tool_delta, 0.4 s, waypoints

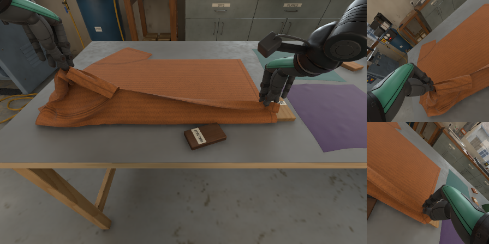R 215 267 343, 0 100 -1, 0 1 100, 0, tips 15 41 125, 22 53 127, 5 51 126, -12 47 122, -28 49 110. L -269 174 357, 0 100 -1, 1 -1 -100, 0, tips 17 -42 126, 23 -54 127, 5 -46 125, -12 -46 122, -28 -49 110. Base. Head 0 27. Camera 1133, 0 72 70, 100 0 0

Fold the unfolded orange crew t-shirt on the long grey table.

R500511510500500500500t506544472i497472485m499486492r500501500l500500500 L500455518501500500500t505453471i495529485m500512493r500499500l500500500 B500500500
